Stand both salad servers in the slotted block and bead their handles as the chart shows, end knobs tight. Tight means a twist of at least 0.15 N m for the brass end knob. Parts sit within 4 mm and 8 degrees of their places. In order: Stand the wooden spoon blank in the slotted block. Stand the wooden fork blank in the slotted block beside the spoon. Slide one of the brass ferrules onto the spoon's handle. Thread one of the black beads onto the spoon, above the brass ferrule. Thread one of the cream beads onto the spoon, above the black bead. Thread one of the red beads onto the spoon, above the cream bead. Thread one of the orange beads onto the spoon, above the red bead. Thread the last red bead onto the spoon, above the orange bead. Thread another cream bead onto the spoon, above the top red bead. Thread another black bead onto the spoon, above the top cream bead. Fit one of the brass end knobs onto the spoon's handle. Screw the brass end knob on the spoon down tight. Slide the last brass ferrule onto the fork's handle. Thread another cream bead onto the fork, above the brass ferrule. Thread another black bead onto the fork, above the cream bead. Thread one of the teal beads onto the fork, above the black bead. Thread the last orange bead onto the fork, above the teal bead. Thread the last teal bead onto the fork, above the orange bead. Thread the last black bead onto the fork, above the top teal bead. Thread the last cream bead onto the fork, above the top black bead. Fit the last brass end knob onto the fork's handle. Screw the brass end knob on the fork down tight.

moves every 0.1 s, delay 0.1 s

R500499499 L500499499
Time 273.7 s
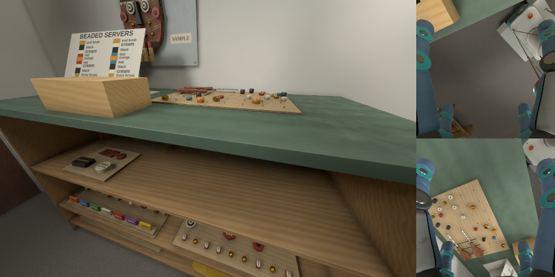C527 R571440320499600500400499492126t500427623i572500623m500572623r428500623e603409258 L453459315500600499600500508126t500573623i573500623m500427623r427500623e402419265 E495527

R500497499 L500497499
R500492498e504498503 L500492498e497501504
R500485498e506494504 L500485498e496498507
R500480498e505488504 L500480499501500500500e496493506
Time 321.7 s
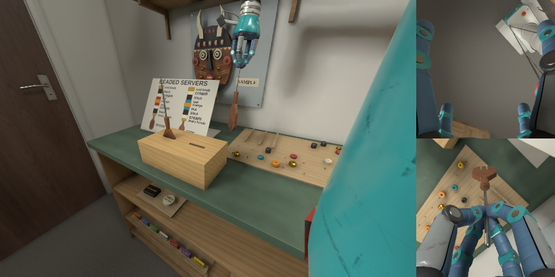C526 R527498382491600498554506584000t500493622i509500623m500505624r496500623e588453337 L402461258501600500566500575126t500573623i573500623m500427623r427500623e396436191 E451526

R479493478500484498500
R477493475501485497500t500511493i481500487
R474493471501485497500
R471493468501485498500
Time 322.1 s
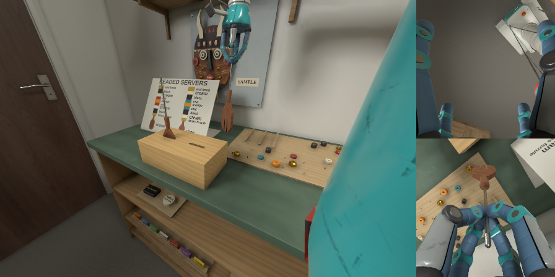C526 R518496372495600498533504594000t500493622i509500623m500505624r496500623e583451339 L402461258501600500566500575126t500573623i573500623m500427623r427500623e396436191 E451526

R471494468501485498500
R471496467501485498500
R471497468501485498500e477493505
R472497469502486499500e475494505
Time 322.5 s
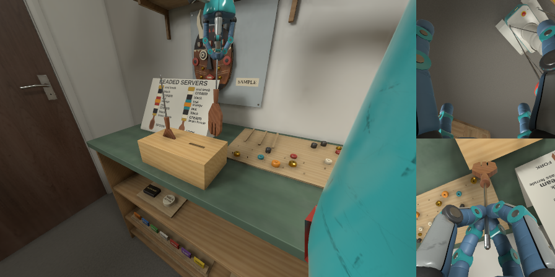C526 R505494359499600499511501599000t500493622i508500623m500505624r496500623e575450342 L402461258501600500566500575126t500573623i573500623m500427623r427500623e396436191 E451526

R473497471502486499500e475496505
R477499474502487498500
R480498478502488499500
R483498481502490499500
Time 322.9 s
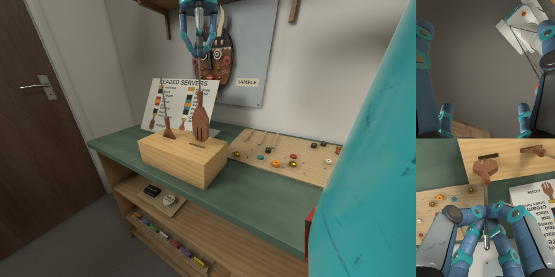C526 R493494346502600502490498599000t500493622i508500623m500505624r496500623e564448344 L402461258501600500566500575126t500573623i573500623m500427623r427500623e396436191 E451526

R487499484502492499500
R491499488502493499500
R495498492502496499500
R498498496
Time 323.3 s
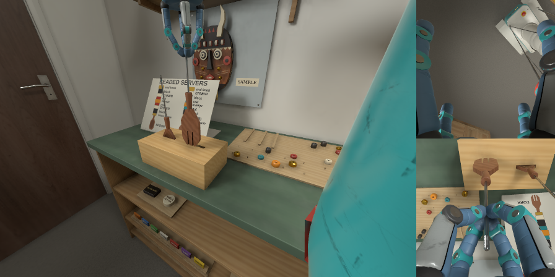C526 R487494340503600505477496597000t500493622i508500623m500505624r496500623e557448344 L402461258501600500566500575126t500573623i573500623m500427623r427500623e396436191 E451526

hold
hold
R504499505
R507500509
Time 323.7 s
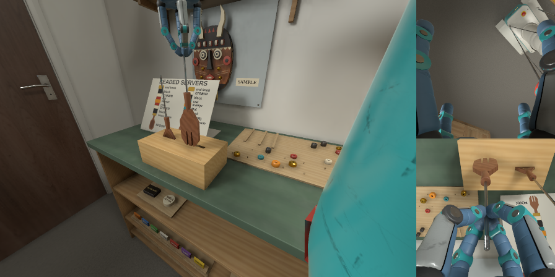C526 R486494339503600506476495597000t500493622i508500623m500505624r496500623e556447344 L402461258501600500566500575126t500573623i573500623m500427623r427500623e396436191 E451526

R508501512
R508502512
R509502512501501500500
R509502513t500510494r521500486
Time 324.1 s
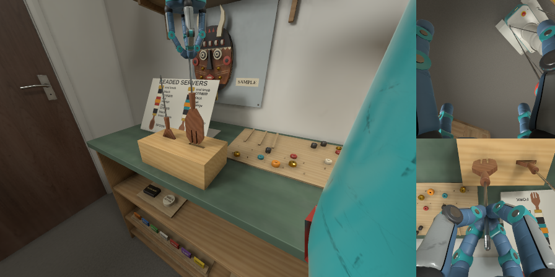C526 R489495344503600506476495597000t500493622i508500623m500505624r496500623e559448344 L402461258501600500566500575126t500573623i573500623m500427623r427500623e396436191 E451526

R509501513
R508501512500501501500
R507501510
R506501508
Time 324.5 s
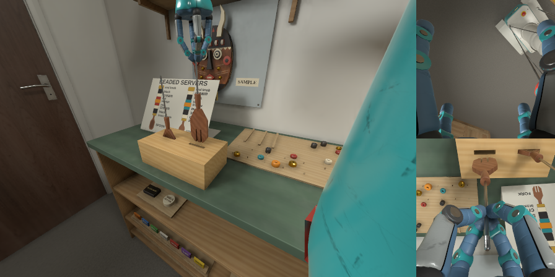C526 R492496350503600507477494597000t500493622i508500623m500505624r496500623e563450344 L402461258501600500566500575126t500573623i573500623m500427623r427500623e396436191 E451526

R504503504501500500500
R501505500
R499504497501500500500
R498502494
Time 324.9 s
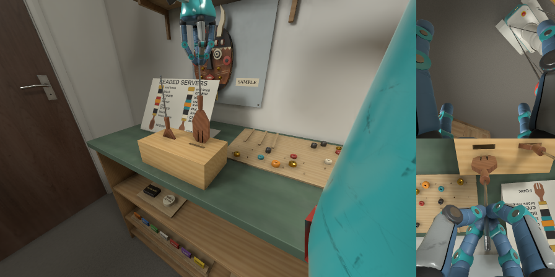C526 R494498352503600508478493597000t500493622i508500622m500505624r496500624e565450344 L402461258501600500566500575126t500573623i573500623m500427623r427500623e396436191 E451526

R496502491501500499500e494497500
R493502488e491496500
R492502486501500499500
R493502486
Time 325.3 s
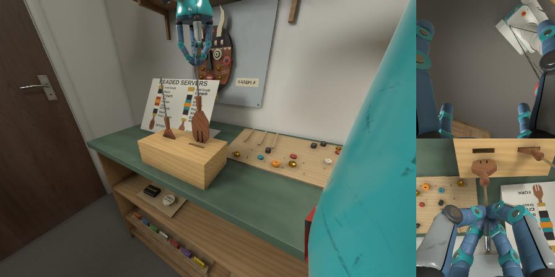C526 R492498349503600509478492597000t500493622i508500622m500505624r496500624e562449344 L402461258501600500566500575126t500573623i573500623m500427623r427500623e396436191 E451526

R494503487501500499500
R494503487
R493503487501500499500
R493504487
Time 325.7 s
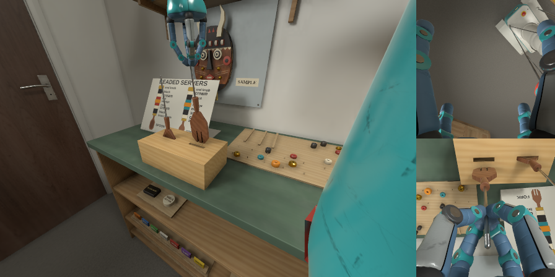C526 R489498343504599510478491597000t500493622i508500622m500505624r496500624e558449345 L402461258501600500566500575126t500573623i573500623m500427623r427500623e396436191 E451526

R494503489
R495502490
R497501492
R497500493
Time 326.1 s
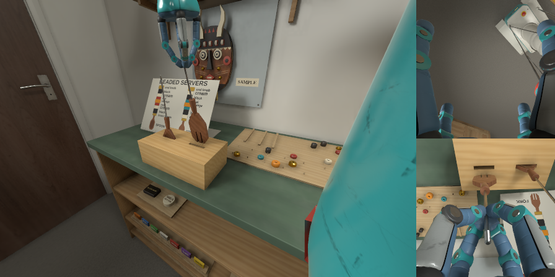C526 R485500338505599511478490597000t500493622i509500622m500505624r496500624e554449345 L402461258501600500566500575126t500573623i573500623m500427623r427500623e396436191 E451526

R498499495
hold
hold
hold
